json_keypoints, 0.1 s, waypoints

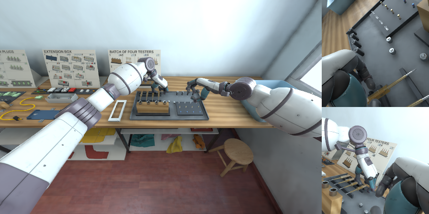R 728 -170 142, 14 52 -84, 84 39 38, 10, tips 24 37 133, 26 80 135, 8 54 93. L 904 15 24, 16 18 -97, -5 98 17, 11, tips 24 -36 133, 26 -81 136, 9 -54 93. Base. Head 0 45. Camera 232 0 544, 71 0 -71, 0 -100 0
{"right": {"points": [710.9, -232.8, 243.5, 715.3, -176.1, 136.8, 740.2, -164.4, 148.2], "thumb": [24.4, 36.7, 133.0], "index": [26.2, 79.7, 134.9], "middle": [8.4, 54.1, 92.9]}, "left": {"points": [885.5, -5.9, 140.8, 903.5, 30.3, 26.8, 904.9, 0.0, 21.5], "thumb": [24.0, -36.3, 132.9], "index": [26.3, -80.7, 135.6], "middle": [8.6, -54.4, 92.9]}, "base": [0.0, 0.0, 0.000], "head": [0.000, 0.786]}

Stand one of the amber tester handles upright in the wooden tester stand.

{"right": {"points": [710.6, -232.0, 243.9, 715.3, -175.9, 136.9, 740.2, -164.5, 148.1], "thumb": [24.3, 37.0, 133.0], "index": [26.0, 79.8, 134.8], "middle": [8.3, 54.1, 92.3]}, "left": {"points": [885.6, -5.0, 139.2, 903.2, 30.5, 24.9, 905.1, 0.5, 20.0], "thumb": [23.9, -36.3, 132.9], "index": [26.1, -81.0, 135.4], "middle": [8.6, -54.4, 92.5]}, "base": [0.1, 0.1, 0.000], "head": [-0.007, 0.786]}
